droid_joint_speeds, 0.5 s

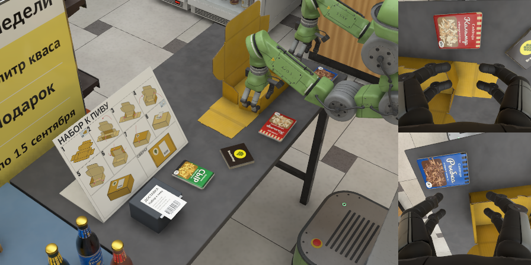R joints -12 -27 85 55 121 147 50, 452 -120 116, -1 0 -100, 12 99 0, 80, tips 19 -48 147, 18 48 147, -18 48 147, -18 -48 146. L joints 3 -27 80 60 67 -148 -29, 454 191 107, -1 -10 -99, -2 99 -10, 46, tips 19 31 130, 18 -31 131, -18 -31 131, -18 31 131. Torso joints 712. Base. Camera -211 1406 1298, 43 -57 -70, -80 -61 0

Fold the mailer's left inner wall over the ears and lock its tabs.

[-0.07, 0.29, -0.02, -0.36, 0.15, -0.19, -0.88, 0.36, 0.000, 0.000, 0.000, 0.000, 0.000, 0.000, 0.000, 0.000, 0.000, 0.000, 0.000, 0.000, 0.23, 0.35, -0.19, -0.21, 0.06, 0.06, -0.24, 0.64, 0.000, 0.000, 0.000, 0.000, 0.000, 0.000, 0.000, 0.000, 0.000, 0.000, 0.000, 0.000, 0.000, 0.000, 0.000, 0.000]
